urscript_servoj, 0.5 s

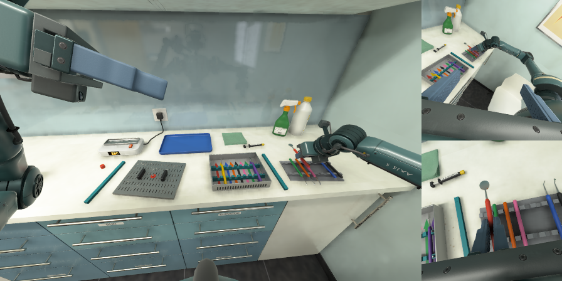R joints 63 70 -64 101 -119 61 34, 560 -387 92, 60 -1 -80, -1 -100 0, 8. L joints 73 34 -14 126 -76 87 31, 326 73 418, 20 -89 -41, -90 -33 27, 110. Torso joints 421. Base. Head -1 34. Camera 118 -2 469, 83 -2 -55, -3 -100 0
servoj([1.0961, 1.2221, -1.1085, 1.7711, -2.0710, 1.0626, 0.6007]) # right
rq_move(236) # right
servoj([1.2729, 0.5848, -0.2420, 2.1955, -1.3233, 1.5249, 0.5370]) # left
rq_move(0) # left
set_torso([0.421])
set_base([0.000, 0.000, 0.0000])
set_head([-0.0255, 0.5869])

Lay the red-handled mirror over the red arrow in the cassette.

servoj([1.1594, 0.9063, -1.1725, 1.9371, -2.3083, 1.3408, 0.9637]) # right
rq_move(255) # right
servoj([1.2737, 0.5851, -0.2415, 2.1949, -1.3226, 1.5251, 0.5371]) # left
set_base([0.000, 0.000, 0.0002])
set_head([-0.0232, 0.5847])
